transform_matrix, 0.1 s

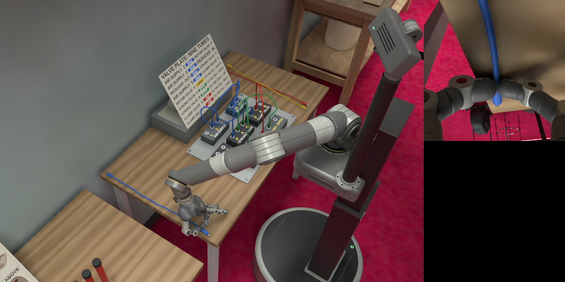R 368 508 846, -38 0 -92, -18 -98 7, 0, tips 0 -10 158, 30 122 160, 0 14 161, -30 125 157. Base. Camera -166 1181 2344, 39 -55 -74, -81 -58 0
matrix: 0.907 -0.178 -0.381 0.368 -0.191 -0.982 0.004 0.508 -0.374 0.069 -0.925 0.846; gripper: 0.000; thumb: 0.000 -0.010 0.158; index: 0.030 0.122 0.160; middle: 0.000 0.014 0.161; ring: -0.030 0.125 0.157
base: 0.000 0.000 0.000

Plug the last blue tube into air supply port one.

matrix: 0.907 -0.177 -0.382 0.368 -0.191 -0.982 0.002 0.506 -0.375 0.071 -0.924 0.843; thumb: 0.000 0.004 0.148; index: 0.030 0.118 0.163; middle: 0.000 -0.012 0.143; ring: -0.030 0.118 0.163
